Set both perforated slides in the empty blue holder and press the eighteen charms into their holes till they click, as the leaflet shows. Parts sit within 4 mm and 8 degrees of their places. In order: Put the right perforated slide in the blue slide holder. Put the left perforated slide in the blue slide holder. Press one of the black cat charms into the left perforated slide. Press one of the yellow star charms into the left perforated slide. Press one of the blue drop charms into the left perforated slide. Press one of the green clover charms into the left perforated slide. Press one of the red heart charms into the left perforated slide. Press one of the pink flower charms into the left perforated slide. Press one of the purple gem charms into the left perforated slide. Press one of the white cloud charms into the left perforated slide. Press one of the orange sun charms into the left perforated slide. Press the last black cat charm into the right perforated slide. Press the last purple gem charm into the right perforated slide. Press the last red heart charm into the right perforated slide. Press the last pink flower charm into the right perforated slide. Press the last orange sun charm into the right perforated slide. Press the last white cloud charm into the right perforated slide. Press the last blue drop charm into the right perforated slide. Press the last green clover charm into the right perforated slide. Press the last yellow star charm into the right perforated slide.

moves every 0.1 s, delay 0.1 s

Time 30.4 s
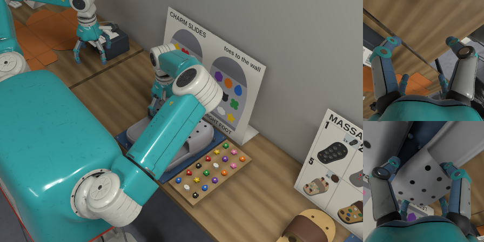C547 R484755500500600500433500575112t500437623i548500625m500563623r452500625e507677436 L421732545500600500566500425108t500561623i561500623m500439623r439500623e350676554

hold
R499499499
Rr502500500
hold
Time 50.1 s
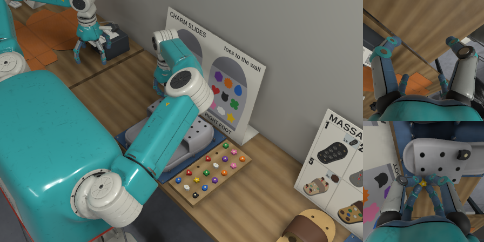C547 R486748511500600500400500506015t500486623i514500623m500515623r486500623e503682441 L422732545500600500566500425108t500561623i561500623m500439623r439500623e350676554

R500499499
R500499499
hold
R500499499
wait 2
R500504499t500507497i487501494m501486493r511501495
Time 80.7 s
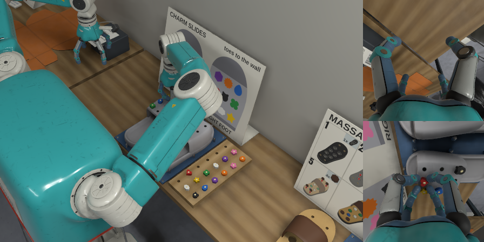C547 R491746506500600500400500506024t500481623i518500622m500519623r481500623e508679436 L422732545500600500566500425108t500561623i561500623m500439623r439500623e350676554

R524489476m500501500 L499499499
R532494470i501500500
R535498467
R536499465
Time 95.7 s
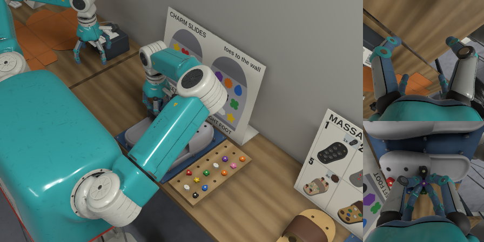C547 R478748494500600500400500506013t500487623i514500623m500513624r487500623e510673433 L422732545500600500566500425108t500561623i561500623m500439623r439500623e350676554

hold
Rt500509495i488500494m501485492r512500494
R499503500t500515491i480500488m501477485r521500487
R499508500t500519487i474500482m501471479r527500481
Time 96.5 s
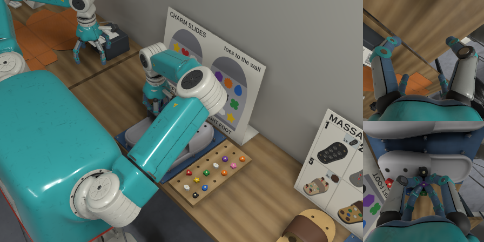C547 R478750495500600501400500506011t500488622i513500621m500512622r488500622e510674433 L421732544500600500566500425108t500561623i561500623m500439623r439500623e350676554

R500504498
R500497498
R500497499
hold
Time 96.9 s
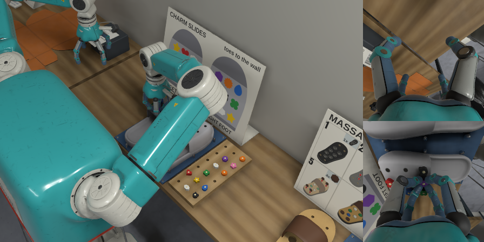C547 R478749494500600500400500506011t500488622i513500622m500513622r488500622e510674433 L422732545500600500566500425108t500561623i561500623m500439623r439500623e350676554

R499498499
hold
Rt500514492i480500488m500478487r521500487
Rt500505498i493500497m500492497r508500497
Rt500499500i501500500m500501500r499500500
Rt500498500i502500500m500502500r498500500
Rt500497499i503500499m500503499r497500499
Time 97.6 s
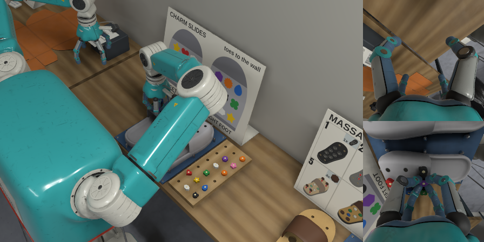C547 R478749494500600500400500506016t500486623i515500622m500515623r486500623e510674433 L422732545500600500566500425108t500561623i561500623m500439623r439500623e350676554

Rt500497499i503500499m500503499r497500499
hold
Rt500498500i501500500m500503500r497500500
R499498500t500498501i501500501r497500501
R500493499t500498501m500502501
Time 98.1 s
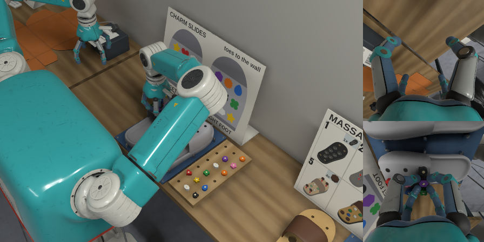C547 R478749494500600500400500506023t500482622i518500622m500518622r482500622e510674433 L422732545500600500566500425108t500561623i561500623m500439623r439500623e350676554

R501488498i501500502
R509485490i501500501r499500500
R519486480r499500500
R527491472
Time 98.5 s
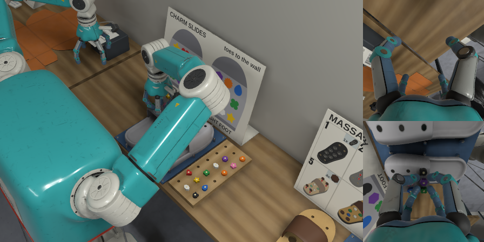C547 R482744490500600500400500506025t500481623i519500623m500520623r481500623e513670427 L422732545500600500566500425108t500561623i561500623m500439623r439500623e350676554

R532497466t500499500
R534499464
R534499464
R534499464
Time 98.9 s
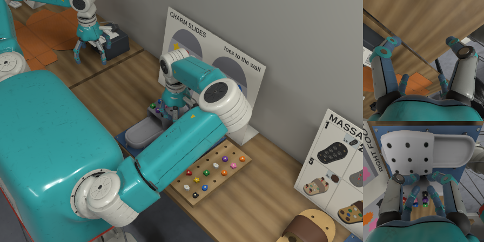C547 R497743476500600501400500506026t500480623i519500623m500520623r480500623e524669411 L422732545500600500566500425108t500561623i561500623m500439623r439500623e350676554

R534499464
R534499465
R534501465e511500460
R533508466
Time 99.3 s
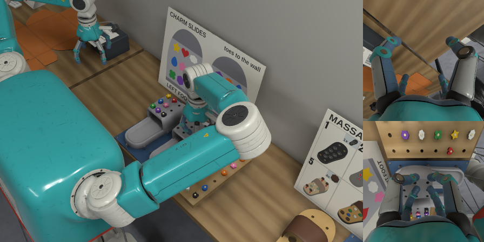C547 R513744461500600501400500506026t500480623i519500623m500520623r480500623e531669393 L422732545500600500566500425108t500561623i561500623m500439623r439500623e350676554

R529516469
R522528477
R514535485
R506532493 L499499500
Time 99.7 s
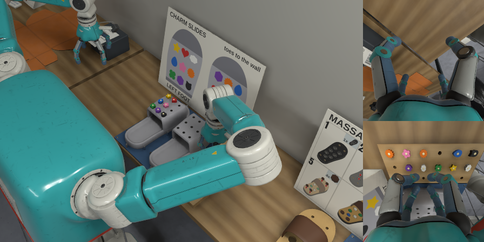C547 R523755451500600500400500506026t500480623i519500623m500520623r480500623e535675384 L422732545500600500566500425108t500561623i561500623m500439623r439500623e350676554

R501524497
R499516499
R499510499
R500504500
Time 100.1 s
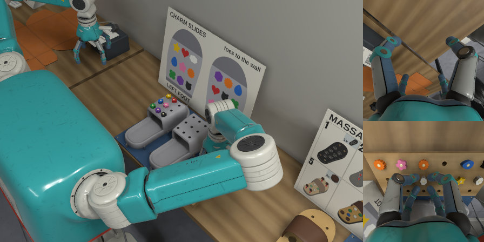C547 R523764450500600500400500506026t500480623i519500623m500520623r480500623e537679385 L422732545500600500566500425108t500561623i561500623m500439623r439500623e350676554

R500501500
hold
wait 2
Rt500504500i495500500m500495500r505500500
hold
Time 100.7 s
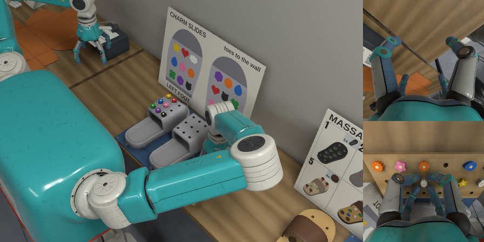C547 R524764450500600500400500506026t500480623i519500623m500519623r480500623e537680385 L422732545500600500566500425108t500561623i561500623m500439623r439500623e350676554

Rt500504500i495500500m500494500r505500500
Rt500504500i495500500m500494500r505500500
Rt500504500i495500500m500494500r505500500
Rt500504501i495500500m500494500r505500500
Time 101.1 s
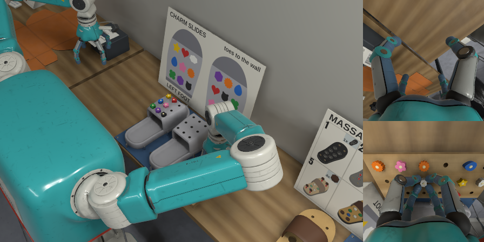C547 R524764450500600500400500506015t500485623i514500624m500513624r486500623e537680385 L422732545500600500566500425108t500561623i561500623m500439623r439500623e350676554

Rt500501499i497500498m500496498r503500498
Rt500504497i492500495m500491494r508500495
Rt500507495i488500493m500488492r511500493
Ri489500495m500489494r510500495
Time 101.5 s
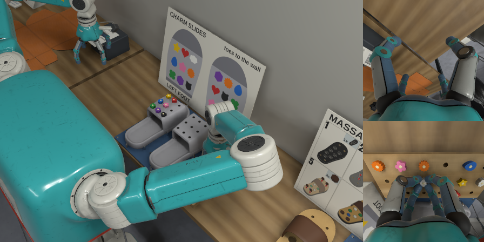C547 R524764450500600500400500506012t500487622i513500623m500512623r488500623e537680385 L422732545500600500566500425108t500561623i561500623m500439623r439500623e350676554

R499495499t500506497
R499488499
R499477501i489500495
R498464503e494482496
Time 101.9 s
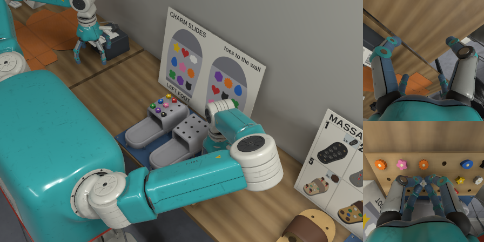C547 R523759450500600500400500506011t500487622i513500623m500512623r488500623e536677384 L422732545500600500566500425108t500561623i561500623m500439623r439500623e350676554

R493458511e492479504
R486461524e491482519
R480472536e490488534
R476486544 L500499500
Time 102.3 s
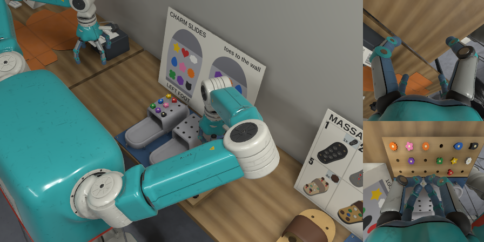C547 R519745457500600501400500506011t500487622i512500623m500512623r488500623e533671387 L421732545500600500566500425108t500561623i561500623m500439623r439500623e350676554

R474494548
R474497548
R474499548
R473499548
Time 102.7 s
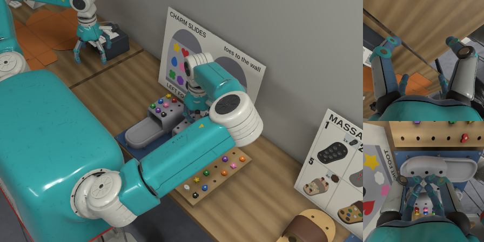C547 R506743480500600500400500506011t500487622i512500623m500512623r488500623e525671413 L422732545500600500566500425108t500561623i561500623m500439623r439500623e350676554

R474499547
R475499543
R481501533
R489504519
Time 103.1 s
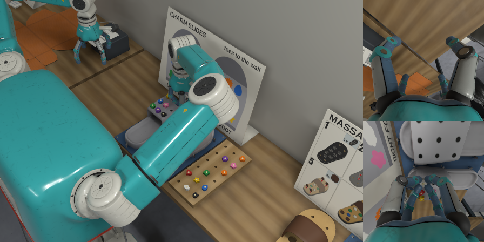C547 R496743498500600500400500506011t500487622i512500623m500512623r488500623e514675430 L422732545500600500566500425108t500561623i561500623m500439623r439500623e350676554

R495505508
R498503502
R499501501
hold
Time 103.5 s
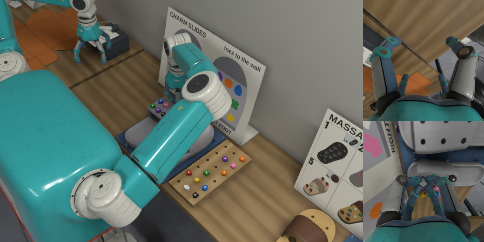C547 R495745501500600500400500506011t500487622i512500623m500512623r488500623e512677432 L422732545500600500566500425108t500561623i561500623m500439623r439500623e350676554

hold
hold
R500500498
R501502498
R501505499
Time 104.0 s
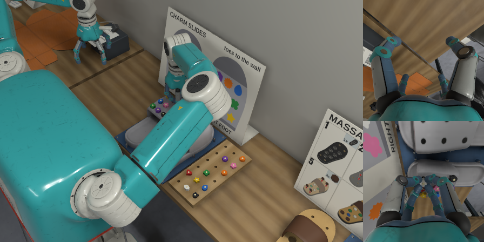C547 R495746501500600500400500506011t500487622i512500623m500512623r488500623e513677432 L422732545500600500566500425108t500561623i561500623m500439623r439500623e350676554

R500507499
Rt500505498i489500494
R499501499
hold
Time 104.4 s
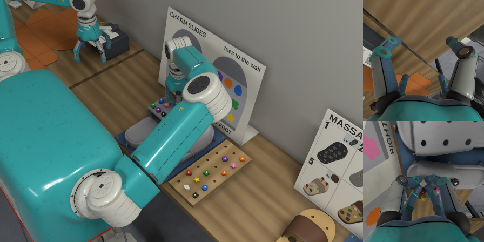C547 R495748501500600500400500506012t500487622i512500623m500512623r487500623e513678432 L422732545500600500566500425108t500561623i561500623m500439623r439500623e350676554

hold
R499503500t500508496i486500492m500487493r512500494
R499507500t500514492i478500486m500479487r520500488
R499511499t500518489i472500480m500473481r526500482
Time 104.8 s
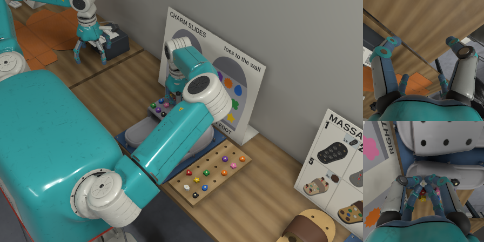C547 R495749501500600501400500506011t500487622i512500623m500511623r488500623e513679432 L422732545500600500566500425108t500561623i561500623m500439623r439500623e350676554

R499514499r526500482
R499514499i473500481m500473481r526500482
R500511499
R500503498
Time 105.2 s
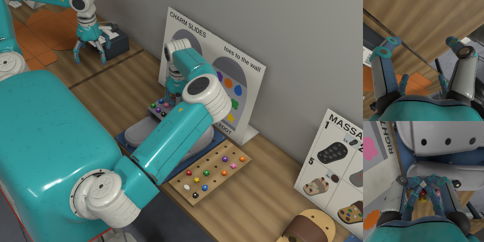C547 R495750501500600501400500506009t500488622i511500622m500511622r489500622e513679432 L421732544500600500566500425108t500561623i561500623m500439623r439500623e350676554

R500496498
R500496499
hold
hold
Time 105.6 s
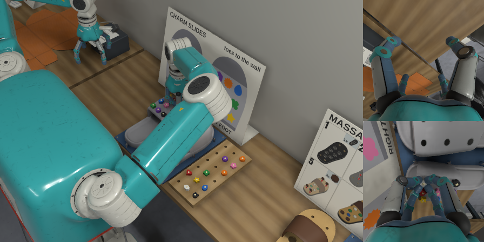C547 R495749501500600500400500506010t500488622i512500622m500511622r488500622e513679432 L422732545500600500566500425108t500561623i561500623m500439623r439500623e350676554

hold
Rt500513492i479500486m500478486r521500487
Rt500505497i492500496m500492496r508500496
Rt500499500i501500500m500501500r499500500
Rt500498500i502500500m500502500r498500500
Rt500497500i503500500m500503500r497500500
Rt500496500i503500500m500504500r496500500
hold
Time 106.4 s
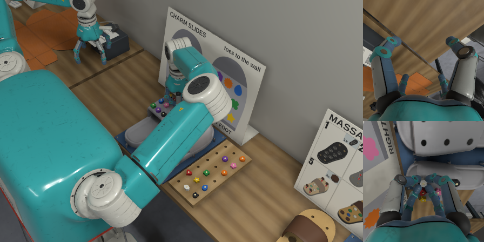C547 R495749501500600500400500506017t500484622i515500623m500515623r485500622e513679432 L422732545500600500566500425108t500561623i561500623m500439623r439500623e350676554

Ri504500500m500504500r497500500
Rm500504500r497500500
Rt500499500
R499498499t500499500
R499493499t500499501i501500500
R501487497t500499501r499500501
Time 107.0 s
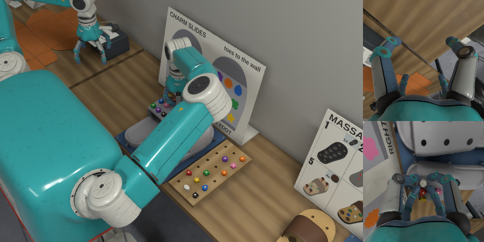C547 R495749501500600500400500506025t500481622i519500623m500520623r481500623e513678432 L422732545500600500566500425108t500561623i561500623m500439623r439500623e350676554

R507485487
R513487475 L499499499
R520491464
R524496457
